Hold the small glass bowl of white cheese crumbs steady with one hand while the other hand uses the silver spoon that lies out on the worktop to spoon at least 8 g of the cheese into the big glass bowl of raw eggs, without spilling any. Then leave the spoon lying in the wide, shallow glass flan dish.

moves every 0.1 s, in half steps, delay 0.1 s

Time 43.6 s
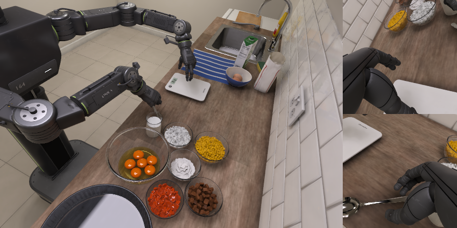C546 R489642407493587549595521476033t513516605i520562605m505561605r492534555l482533549e419602333 L526633446500600500458500591080t512511603i520411604m506410605r492466555l482467550e452590501

R470486494534532523500t500505499i500497499m500497499 L450516470502504498500
R470488496534532523500t500500501i500499500m501501500 L446518467
R470490494534532523500t500500501 L446520467502504498500
R470492496534532523500 L447520467
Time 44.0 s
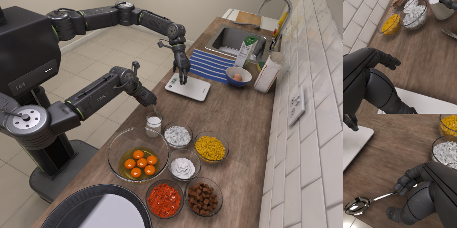C546 R486640407493577564587535466028t513519604i520560605m505560605r492534555l482533549e418603330 L520635442501600501459500591080t512511603i520411604m506410605r492466555l482467550e449591504

R470494494532532524500 L446520467
R469494497534530523500 L446520467500504500500
R469496497533530521500 L445520465
R469498497533530521500 L445520465500504498500
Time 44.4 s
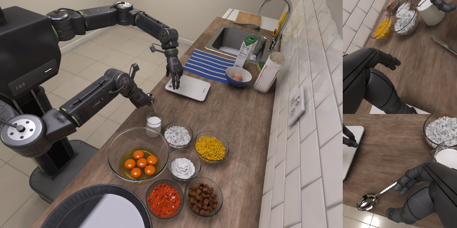C546 R481639407497563577575553460030t512518605i520560605m506561605r492534555l482533549e415608326 L512639437502600501461500592080t512511603i520411604m506410605r492466555l482467550e447592506

R468500495533532521500 L445520465
R469500497534532523500e479530478 L447520467500502498500
R467502497534532523500 L447520467500504498500
R467502499534530523500 L447520467
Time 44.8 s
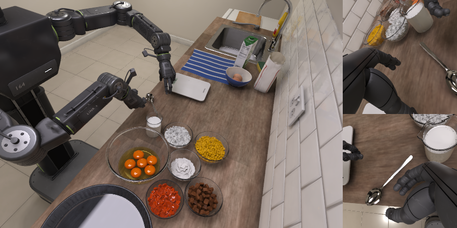C546 R476638407506546589559570460030t512518605i520560605m506561605r492534555l482533549e411614321 L503643431503600501462500593080t512511603i520411604m506410605r492466555l482467550e445593508

R469502497533530521500 L448518469
R469504499533530521500e471548488 L452516470502502500500
R469504497533532521500e469550490 L460514476502502500500
R467504499534532523500e468552493 L469510480
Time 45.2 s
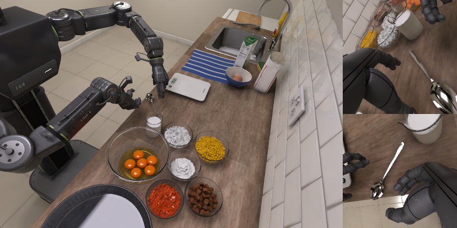C546 R473639407515532593545582464030t512518605i520560605m506561605r492534555l482533549e407619318 L496645427504600501463500593080t512511603i520411604m506410605r492466555l482467550e445593509

R467504499534532523500 L479506488
R467504499534532523500
R467506501533532521500 L493500497
R467506499533530521500
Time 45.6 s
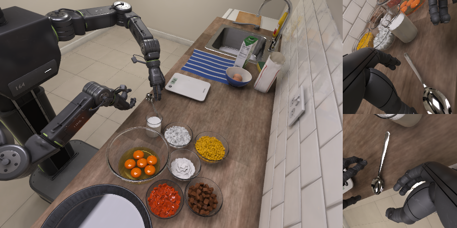C546 R468639407531516594526593475030t512518605i520560605m506561605r492534555l482533549e401629317 L493647425504600502464500593080t512511603i520411604m506410605r492466555l482467550e445594508

R466506502533530521500
R466504502533530521500e453568517
R467506501533530521500e447578530
R469504501531528520500e443586546
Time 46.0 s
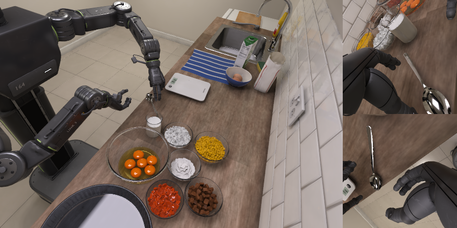C546 R463640407545504589512599490030t513518605i520560605m506561605r492534555l482533549e394639318 L493647425504600502464500593080t512511603i520411604m506410605r492466555l482467550e445594508

R475504499524524517500e448578551
Re464554541
R492500500507508505500
hold
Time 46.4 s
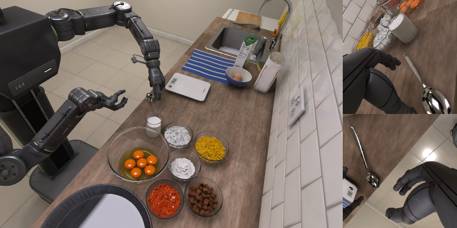C546 R461640407554498584504600500030t513518605i520560605m506561605r492534555l482533549e387648325 L493647425504600502464500593080t512511603i520411604m506410605r492466555l482467550e445593508

hold
hold
L495510489
L493522479
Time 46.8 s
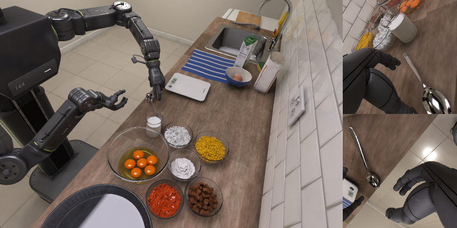C546 R461640407554498584504600500030t513518605i520560605m506561605r492534555l482533549e387649325 L493647425504600502464500593080t512511603i520411604m506410605r492466555l482467550e445593508

L491538469
L490548465500498500500
R498500498 L492548471
L492544481e515506484
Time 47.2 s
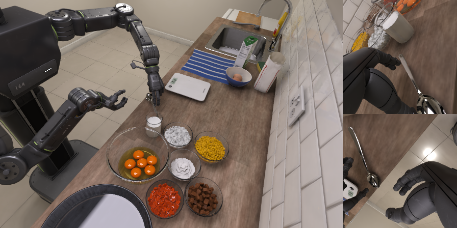C546 R461640407554498584504600500030t513518605i520560605m506561605r492534555l482533549e387649325 L492654420504600502463500593080t512511603i520411604m506410605r492466555l482467550e448596505

L494536493
L495528497
L498520498
R498498498 L498514498
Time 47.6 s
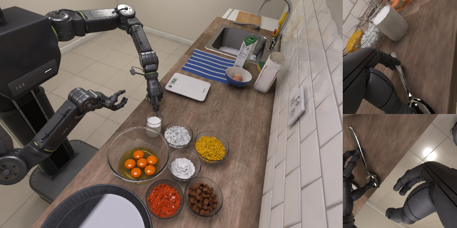C546 R461640407554498584504600500030t513518605i520560605m506561605r492534555l482533549e387649325 L492659419504600502463500593080t512511603i520411604m506410605r492466555l482467550e449596504

L498508498500506498500
L498504498500514500500
L500504498500524500500
L502502498500532500500
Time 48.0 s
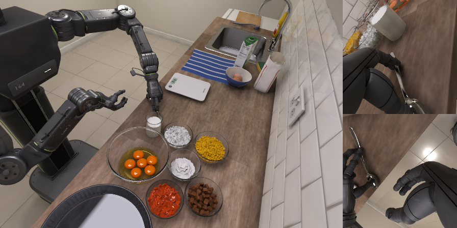C546 R461640407554498584504600500030t513518605i520560605m506561605r492534555l482533549e387649325 L492660419505600501468501595080t512511603i520411604m505409605r492466555l482467550e450597503

L502502498500538500500m500502501
L501502496502542500500
L501502496502544502500
L501500496502544502500m501503501
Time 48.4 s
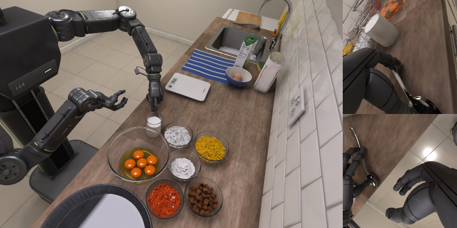C546 R461640407554498584504600500030t513518605i520560605m506561605r492534555l482533549e387649325 L493660418505600500489501599080t513511603i520411604m504409605r492466555l482467550e451597501

L501500496502544502500
L499500496502542500500m501502500
L499498494500542500500m500500499
L497498495500542500500
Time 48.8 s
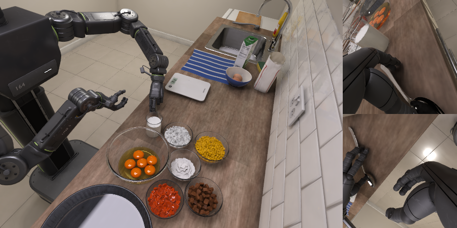C546 R461640407554498584504600500030t513518605i520560605m506561605r492534555l482533549e387649325 L493661418504600500512500599080t513511603i520411604m506412605r492466555l482467550e454599498

L496498493500542500500m500499500
L496498493500542500500m500499500
L498498492500542500500t500499501e521502467
L496498493500542500500
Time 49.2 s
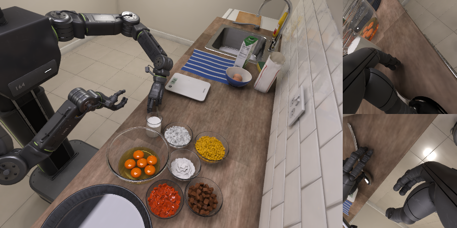C546 R461640407554498584504600500030t513518605i520560605m506561605r492534555l482533549e387649325 L493661417504600498535500594080t513511603i520411604m505411605r492466555l482467550e456600494

L495498495500542500500
L491498496500542500500
L487498499500542500500
L485498499502542500500
